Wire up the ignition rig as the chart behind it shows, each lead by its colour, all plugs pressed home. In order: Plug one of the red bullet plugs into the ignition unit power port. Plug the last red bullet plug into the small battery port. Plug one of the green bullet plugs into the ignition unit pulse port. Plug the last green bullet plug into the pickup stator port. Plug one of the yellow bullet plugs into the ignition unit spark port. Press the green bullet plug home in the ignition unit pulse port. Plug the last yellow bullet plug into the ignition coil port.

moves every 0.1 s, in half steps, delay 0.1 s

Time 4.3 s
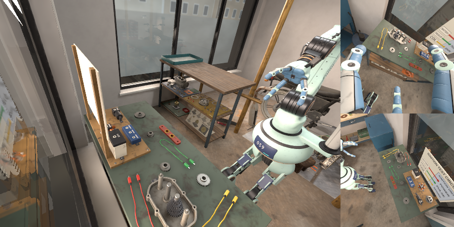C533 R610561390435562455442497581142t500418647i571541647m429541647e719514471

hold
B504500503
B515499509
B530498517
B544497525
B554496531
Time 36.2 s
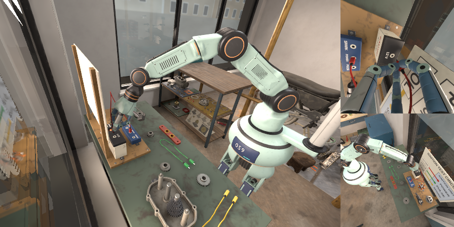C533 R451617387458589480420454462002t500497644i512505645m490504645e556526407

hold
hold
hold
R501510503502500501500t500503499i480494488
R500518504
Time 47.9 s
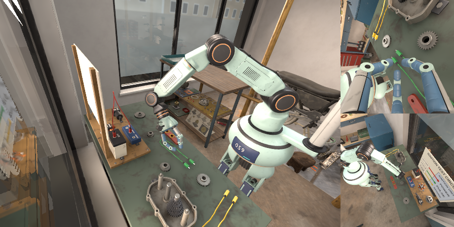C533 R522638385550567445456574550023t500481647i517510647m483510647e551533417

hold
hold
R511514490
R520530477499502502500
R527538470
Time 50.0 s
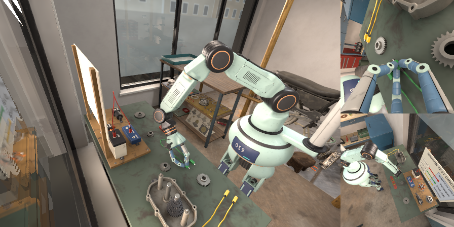C533 R532653374549567444456574550005t500493646i512505646m488504647e549538410

R500474500i488496495m512495494
R500468500t500505498i487495494m513495493
R500468500t500506497i486495493m514495492
R499480502i485494491m516494491
Rt500507496i484494490m517494490
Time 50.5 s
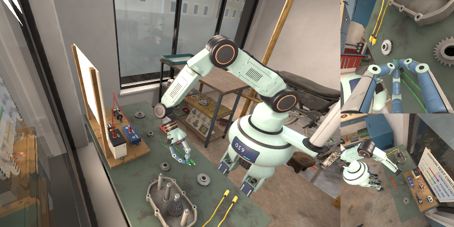C533 R532646374549567444456574550004t500495645i512505646m489504646e552533411

Ri483493490m518493490
Rt500508496i482493490m519493489
R500496500t500508495i481492489m520492488
R502480501499500502500
R503458502498498508500
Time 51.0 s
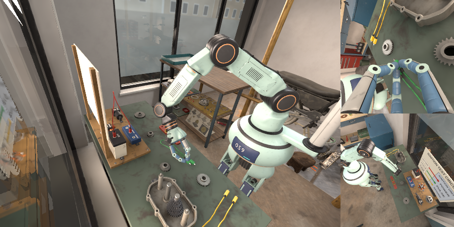C533 R532645374549567444456574550003t500495645i511504646m489504646e552532411

R514434508492490525500t500507496i480493488
R523418516487484541500m521493487
R526420522488482549500
R521432528489480551500
R505446535491480551500
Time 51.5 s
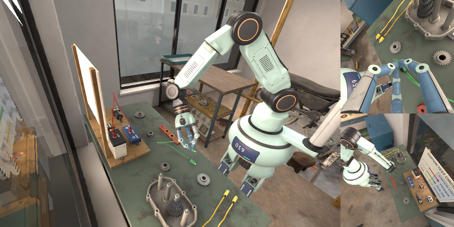C533 R536626378532575442428559537003t500496644i511505646m489504646e567512413

R487456541496478551500
R468466546499476550500
R450476550501476549500
R435484552505476551500
R425490553507476551500
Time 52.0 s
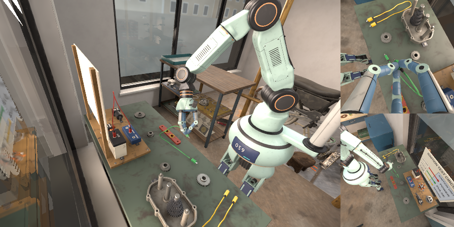C533 R528617391506582444403519517003t500496644i511505646m489504646e581500418

R416496553510476550500t500506497i479494487m521494487
R410502551513476549500
R404508553516476549500
R403510550518478545500i480494488m521495487
R405514548520480542500
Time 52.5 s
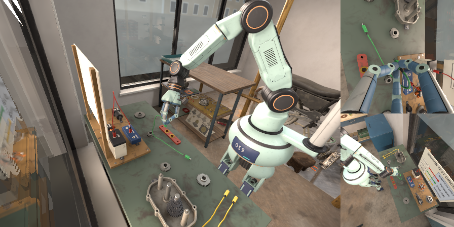C533 R503617405480585451404474493003t500496644i511505646m489504646e578502423

R401516546522480538500
R399520545523482536500
R400524544522484534500t500505498m522495487
R399530543522486529500
R401534539520486526500
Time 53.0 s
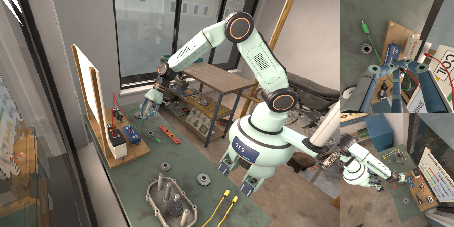C533 R476622417460583462420448469003t500496645i511505646m489505646e567512427

R413538530517490522500
R426540524515492518500
R451536513
R474528505504500505500t500504498i479495488
R491516499
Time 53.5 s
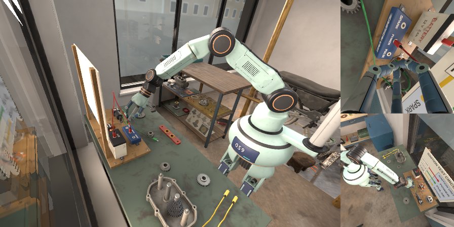C533 R457631424452582468431442456003t500496645i511505646m489505646e556527429

R497504498499500502500
hold
R500500500t500503498i478494487
hold
hold
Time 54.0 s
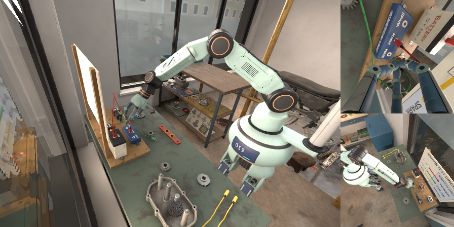C533 R456633424451581468432441456003t500496645i511505646m489505646e555529430

hold
Rt500503499m523495487
hold
hold
Ri478495487m523495486
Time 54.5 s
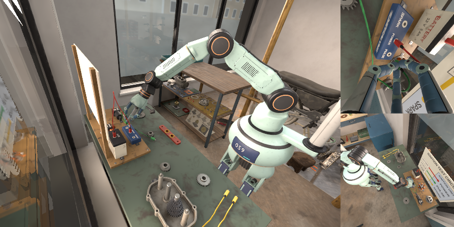C533 R456633424451581468432441456003t500495645i511505646m489505646e555529430

R500502500
R501510503499500497500
R500518507501500494500
R501522505
R499518502
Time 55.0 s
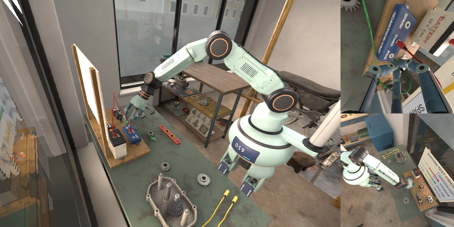C533 R456635425453582468430443456003t500495645i511505646m489505646e554531430

R500512500
R500510500
R500510500
R500510500
hold
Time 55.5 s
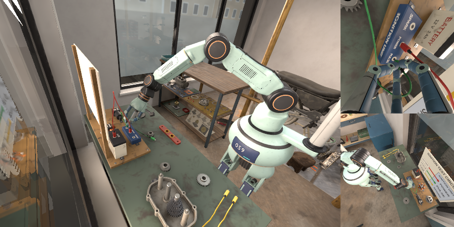C533 R456639425453583468430444456003t500495645i511505646m489505646e552533430

R500504500i477495487
Rt500502499
hold
hold
hold
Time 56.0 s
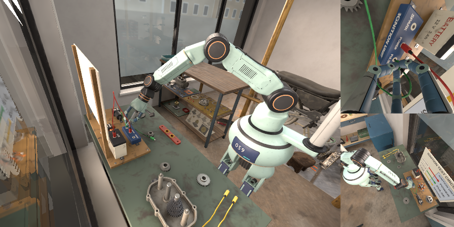C533 R456639425453582468430443456003t500496645i511505646m489505646e552533430

R500506500500492500500t500507496i470490478m531490478
R501510503500484500500t500508495i469489476m532489476
R498512503498474499500i468489476
R495512504498468499500t500507496i470490479m531491478
R498512503501470498500
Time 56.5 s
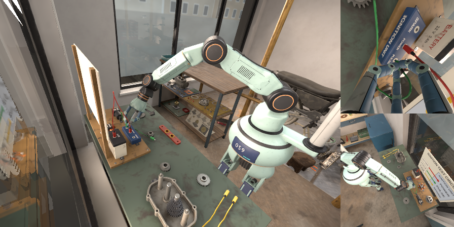C533 R456640425458582462437443447002t500497644i511505645m489505646e551536432

R499512502501478498500
R500512500500498500500t500506497
R502514497500520500500i470490478
R504514493501532498500
R504514493501534498500m531490477
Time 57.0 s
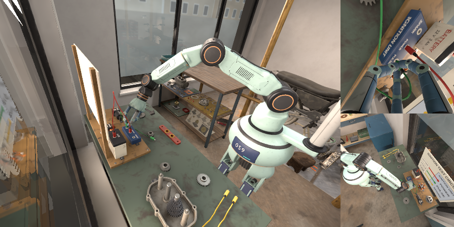C533 R456640425458582461439443446002t500497644i511505645m490505646e550539434

R502514492501534498500t500505497
R501514494499528497500t500504498
R499514497499502497500i469491478
R497514501501476498500
R496516502501464498500
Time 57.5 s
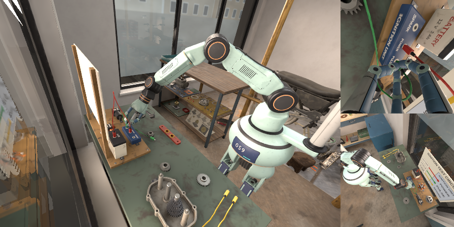C533 R456641425453582468431443456002t500497644i511506645m490506646e552534430

R496516502501466498500
R498514499501492498500
R500514496499516497500
R501514494499516497500
Rm532490477
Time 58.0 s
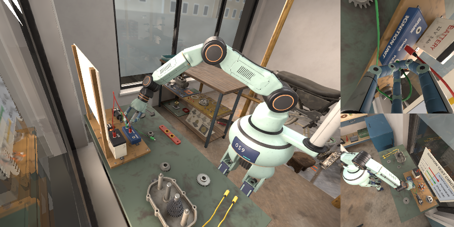C533 R456641425456582463435443450002t500498644i511506645m489506645e551537433

R499514497
hold
Rt500503499
R499514497501502498500
R499512497
R498512499501488498500
R497514501501472498500
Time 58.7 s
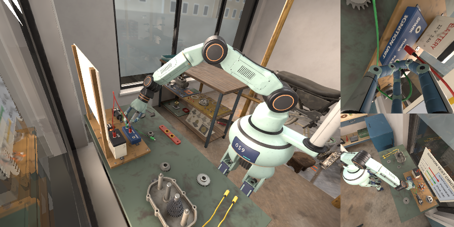C533 R456641425455582464434443451002t500498644i511506645m490506645e551536432

R496514502501470498500i469490477
R497514501499478497500
R499514497499498497500
R502514497501520498500m532491477
R504512493501532498500
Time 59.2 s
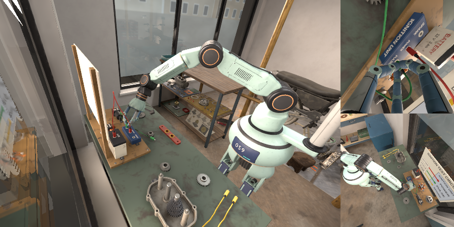C533 R456641426462582457443443441002t500498644i511506645m490506645e549541435

R504512493501536498500
R503512495501534498500
R503510495500528500500
R502510497500516500500
R499508497501506498500
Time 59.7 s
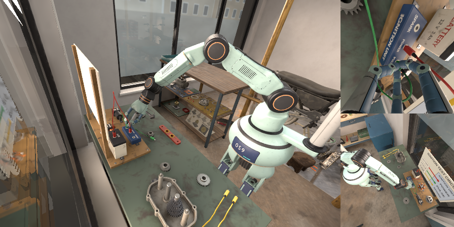C533 R456642425451582470429443460002t500498644i511506645m490506645e552534430

R499508497
hold
hold
R498502499
R498496499t500502499i475492484m524489484
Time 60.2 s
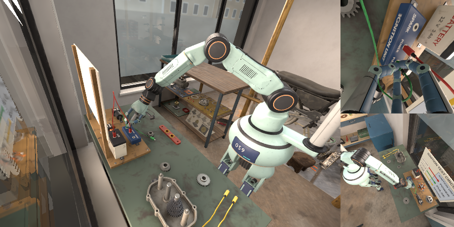C533 R456642425450582472428443461002t500498644i511506645m490506645e552533429

R498496499t500501500i491497496m509497496
Rt500499500i501501500m499501500
R500498500t500498499i502502500m498503500
Rt500496499i504503499m497504499
Rt500488501i505504500m495505500
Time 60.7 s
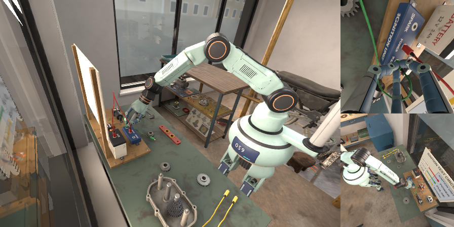C533 R456641425451582472427443461006t500496645i513507646m487506646e552533429

Ri506505501
Rt500492502m498501501
Rt500497501i501501501m501499500
Rt500498501i499500501
R502498501i498499501m502499500
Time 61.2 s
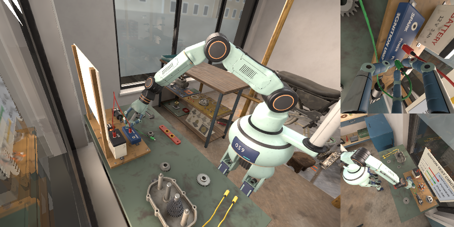C533 R456641425451582472427443461022t500484646i518511646m484509646e552533429

R503494502i498498500
R505492503i498498500
R507490504
R511486504t500494500i504502500m495503500
R521476508501496498500t500491500i507504500m493504500
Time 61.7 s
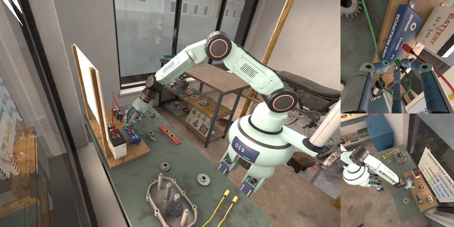C533 R457639425451582472427443461020t500482647i516509647m485509646e553531429

R533464508504490493500m493504500
R554454499509476484500t500496500
R571454486514462476500
R574466472522458471500
R571482462528458468500
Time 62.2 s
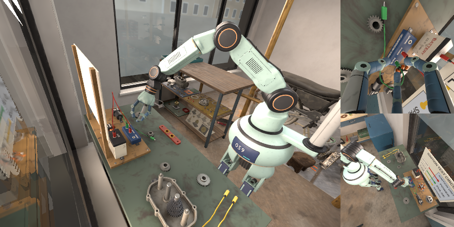C533 R471629424467590470431456443036t500474647i523513647m478513646e559521429

R566496455533460468500
R558510455533466471500
R551534460536472475500
R539552469532476481500
R520550482520486489500
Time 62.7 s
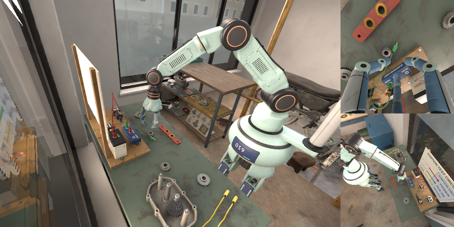C533 R488632414497600493448493415036t500474647i523513647m478513646e561518417

R507536492510494494500
R503518499
hold
hold
hold
R500516500
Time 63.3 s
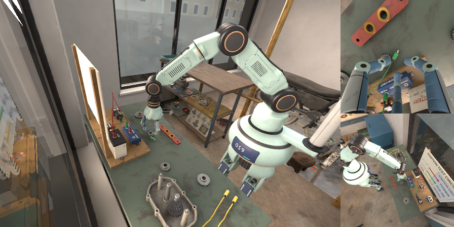C533 R490638413500600500451500413036t500474647i523513647m478513646e558522413

R499532502
R499542502
R499546502
R500544500
R500536500
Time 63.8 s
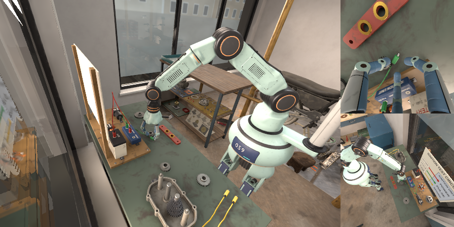C533 R490647413501600500451500413036t500474647i523513647m478513646e555527413

R500526500
R500518500t500505500i495497500m504498500
R500512500
Rt500505500i495497500m504498500
R502504501t500505500i495497500m504498500
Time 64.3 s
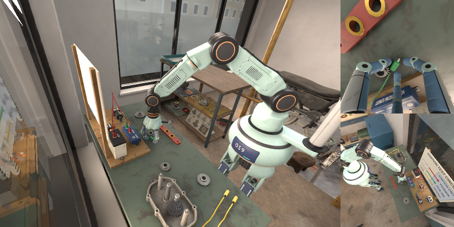C533 R490653413500600500451500413030t500477647i520511647m480512646e553531413

Rt500505500i495497500m504498500
R500504500t500505500i495497500m504497500
Rt500505500i495497500m504497500
Rt500505500i495497500m504497500
Rt500501500i495497500m500499500
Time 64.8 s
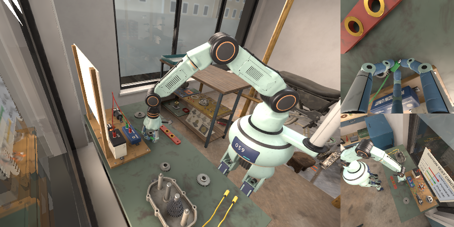C533 R490653413500600500451500413018t500484647i515508647m485509647e553531413

Rt500504498i495497497m504497498
Rt500509495i489493493m511493494
R499498502t500515492i483490489m517490490
R500490500t500515492i485490490
R509484493500504500500t500515492i488489492m510491493
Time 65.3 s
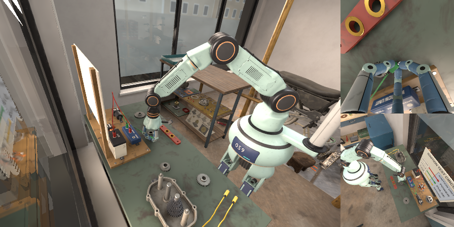C533 R490653413501600500451500413008t500486646i508507645m493507644e553531413

R519482488500510500500t500512494i495491496m501493498
R531486479500516500500t500511495
R539492472500522500500m500492498
R543498467500526500500t500512494i495490496
R541504469500526500500
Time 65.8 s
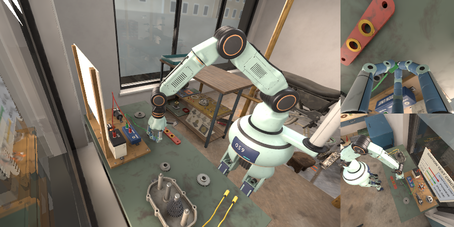C533 R497650408500600500440500420008t500485647i508507645m492507644e557525411

R535508476500520500500
R523512484498512499500t500514493i497490496m500492498
R512514491498506499500
R504516498
R500510500
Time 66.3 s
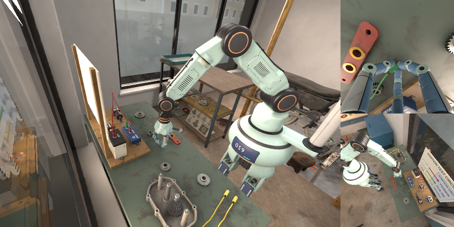C533 R504653403500600500429500429008t500485647i508507645m492507644e559522408

Rt500510495i497494497m500496499
R498502499t500503499i499497499m500498500
Rt500499500i501500500m499500500
Rt500497500i503501500m497501500
Rt500495500i505502500m495502500
Rt500494500i508503500m491503501
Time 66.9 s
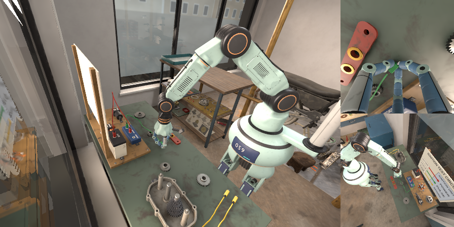C533 R504653403500600500430500429011t500484647i510508645m491508644e558523407

Rt500494500i507503501m491503502
Rt500495500i505502501m494501502
Rt500496500
hold
Rt500503499i497497499m503498499
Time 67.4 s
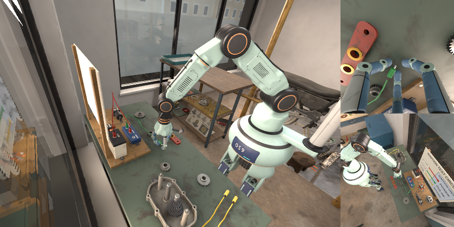C533 R504654403500600499430500429027t500477646i517511646m482511646e558523408

R500498500t500510497i490493495m510494495
R500494500t500515494i484490491m516491491
R500484500t500512495
R500474500t500494503i509505504m491505504
R499464502m488507507
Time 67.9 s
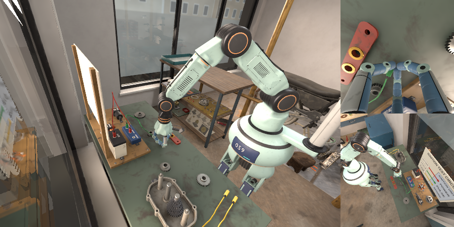C533 R504652403500600499430500429000t500490641i506503640m494503640e559522408

R502460501
R500460500
R500466500
R500480500
hold
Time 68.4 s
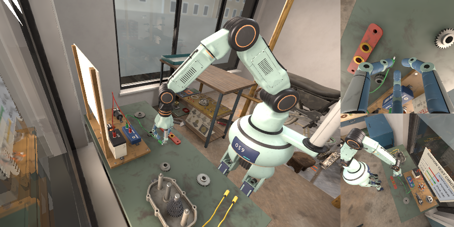C533 R504642403500600499430500429025t500479646i518510646m482510647e564516408

R500500500
hold
R500498500m501499499
R499490502501506498500t500504498i495498498m506497497
R496478502500512496500t500501500i500501500m501500500
R491470507499526490500t500505499i494497498m506497498
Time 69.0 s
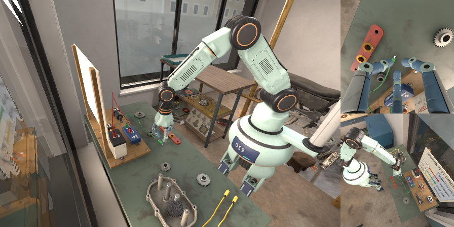C533 R504640403501600500427501431021t500481646i516509645m485509645e564515408

R488468512495542485500t500508497i489494495m511494495
R484472516494548483500t500512494i485491492m515491491
R483480518495548481500t500496502i504502503m495503503
R482486519496548479500i509505505m490506505
R480488518498548480500t500491504
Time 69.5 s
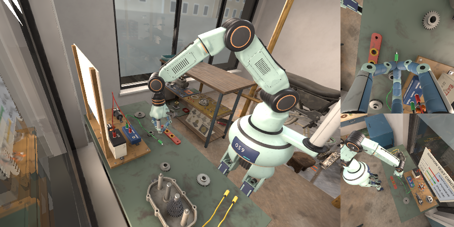C533 R500632407515599493407511464007t500487644i510505643m491505643e562518412

R479492520499548478500
R481496521497546477500
R480498523498546476500
R478498522498546476500
R478500522498544476500
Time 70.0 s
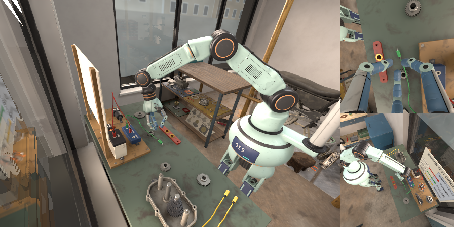C533 R495630412530594482405532506022t500480646i516509646m484510646e554529418

R480502523497544473500
R480508523499544469500
R481514521501542470500
R487524514500538472500
R495530509501532475500
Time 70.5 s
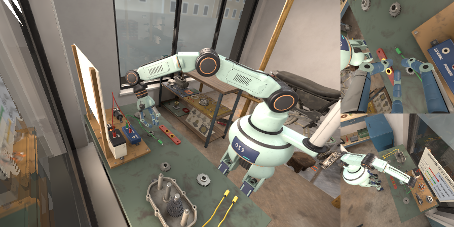C533 R490632417543584467427554542023t500480646i516509646m484510646e545548427

R501530503501520482500
R502524497501510491500
R502512497499504497500
hold
R500500500
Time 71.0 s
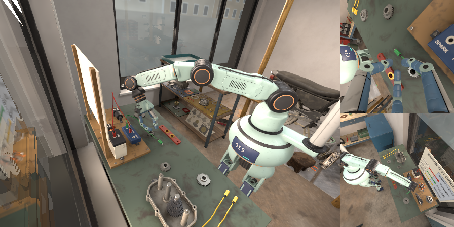C533 R490637417547579461440561551023t500480646i516509646m484510646e543561430

hold
R501504498
R512516491500502500500
R522530483
R528540477500502500500
R529546475499502502500
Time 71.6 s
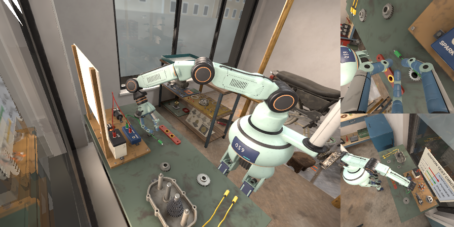C533 R493641416547579460440562552023t500480646i516509646m484510646e543558429

R527544478499502502500
R521534484
R517528487
R512524488t500505500i496498500m503498500
R506514494
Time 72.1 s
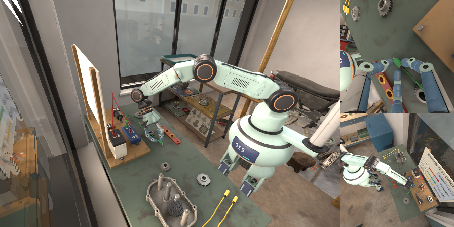C533 R499651410546579459441561552023t500480646i516509646m484510646e543555426

R501506498i496498500m503498500
R500504500t500505500i496499501m503499501
R500504500t500505500i496499501m503499501
Ri500502500m499502500
R501504498t500502499i496500498m504500499
